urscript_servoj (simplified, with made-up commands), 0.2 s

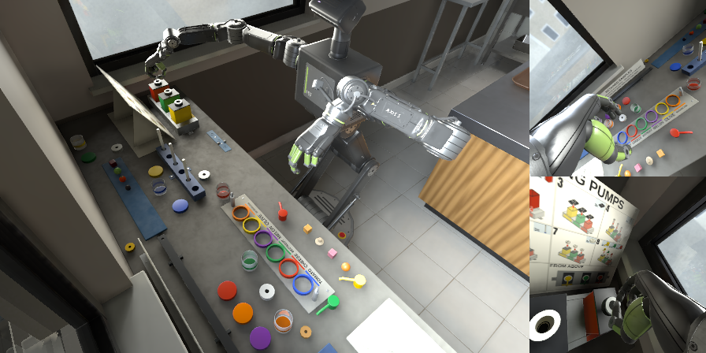R joints 99 72 -103 54 80 -53 23, 521 -679 147, 0 -1 -100, 81 -59 1, 2, tips 18 34 106, 18 57 108, 6 45 63, -10 43 56, -22 42 51. L joints 140 72 -106 113 93 -86 40, 425 327 348, -1 0 -100, -100 0 1, 58, tips 15 -11 124, 24 -83 125, 7 -83 125, -10 -40 66, -22 -39 60. Torso joints 457. Base. Camera 872 785 962, -38 -57 -73, -83 55 1
right: servoj([1.7329, 1.2605, -1.7928, 0.9486, 1.4034, -0.9321, 0.3981])
right: rq_move(249)
right: set_thumb([0.018, 0.034, 0.106])
right: set_index([0.018, 0.057, 0.108])
right: set_middle([0.006, 0.045, 0.063])
right: set_ring([-0.010, 0.043, 0.056])
right: set_little([-0.022, 0.042, 0.051])
left: servoj([2.4459, 1.2593, -1.8460, 1.9714, 1.6172, -1.5000, 0.6977])
left: rq_move(102)
left: set_thumb([0.015, -0.011, 0.124])
left: set_index([0.024, -0.083, 0.125])
left: set_middle([0.007, -0.083, 0.125])
left: set_ring([-0.010, -0.040, 0.066])
left: set_little([-0.022, -0.039, 0.060])
set_torso([0.457])
set_base([0.000, 0.000, 0.0000])

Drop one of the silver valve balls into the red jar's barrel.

right: servoj([1.7612, 1.2482, -1.8659, 0.9244, 1.4588, -0.9031, 0.3839])
right: rq_move(254)
right: set_thumb([0.018, 0.039, 0.103])
right: set_index([0.020, 0.051, 0.105])
right: set_little([-0.021, 0.041, 0.051])
left: servoj([2.4470, 1.2575, -1.8451, 1.9687, 1.6187, -1.5015, 0.6969])
left: set_middle([0.007, -0.082, 0.125])
left: set_little([-0.021, -0.039, 0.060])
set_torso([0.456])
set_base([0.000, 0.000, -0.0002])
